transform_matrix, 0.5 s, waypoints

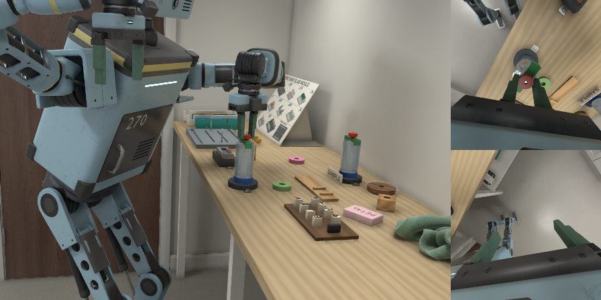R 307 -396 360, 0 0 -100, 0 -100 0, 110. L 388 112 163, 0 0 -100, 51 86 0, 28. Base. Camera 906 -1196 461, -39 89 -24, 91 42 5
right matrix: 1.000 0.000 0.003 0.307 0.000 -1.000 -0.001 -0.396 0.003 0.001 -1.000 0.360; gripper: 0.110
left matrix: -0.862 0.507 0.003 0.388 0.507 0.862 -0.002 0.112 -0.004 -0.001 -1.000 0.163; gripper: 0.028
base: 0.000 0.000 0.000

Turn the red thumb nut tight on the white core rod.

right matrix: 1.000 0.000 0.002 0.308 0.000 -1.000 0.000 -0.396 0.002 0.000 -1.000 0.360
left matrix: -0.860 0.510 0.009 0.389 0.510 0.860 0.005 0.112 -0.005 0.009 -1.000 0.162; gripper: 0.050
